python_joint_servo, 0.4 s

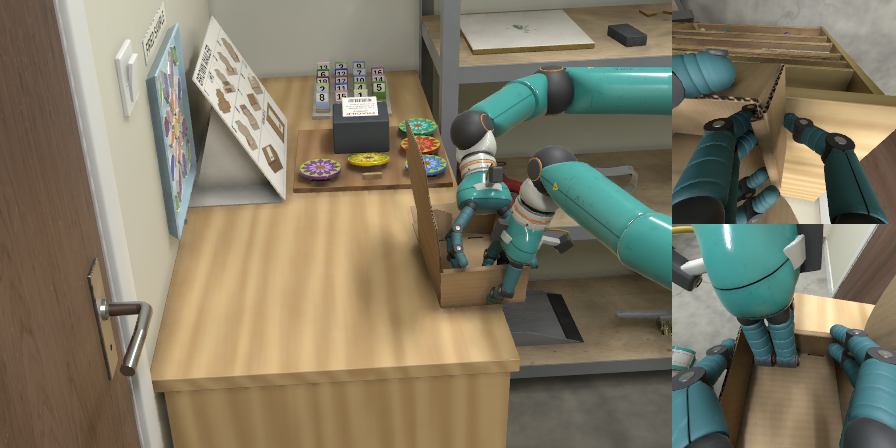R joints 108 50 -64 83 121 -55 33, 578 65 68, -5 79 -61, 98 16 13, 102, tips 0 -61 145, 12 58 146, -12 58 146. L joints 114 60 -70 104 79 -80 -18, 584 91 25, 31 -11 -94, 1 99 -11, 4, tips 0 6 144, 12 -15 146, -12 -14 145. Torso joints 313. Base. Camera 820 1253 801, 0 -88 -48, -100 2 -4
right.servo_j([1.882, 0.875, -1.117, 1.454, 2.115, -0.953, 0.572])
right.gripper.move(0.102)
right.move_thumb(0.000, -0.061, 0.145)
right.move_index(0.012, 0.058, 0.146)
right.move_middle(-0.012, 0.058, 0.146)
left.servo_j([1.995, 1.039, -1.226, 1.816, 1.380, -1.397, -0.316])
left.gripper.move(0.004)
left.move_thumb(0.000, 0.006, 0.144)
left.move_index(0.012, -0.015, 0.146)
left.move_middle(-0.012, -0.014, 0.145)
torso.move(0.313)
base.move(0.000, 0.000, 0.000)

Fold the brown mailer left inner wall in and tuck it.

right.servo_j([1.844, 0.861, -1.111, 1.431, 2.114, -0.949, 0.535])
right.gripper.move(0.100)
right.move_thumb(0.000, -0.059, 0.145)
left.servo_j([1.995, 1.037, -1.226, 1.812, 1.382, -1.398, -0.318])
left.gripper.move(0.000)
left.move_thumb(0.000, -0.015, 0.130)
left.move_index(0.012, -0.003, 0.142)
left.move_middle(-0.012, -0.001, 0.140)
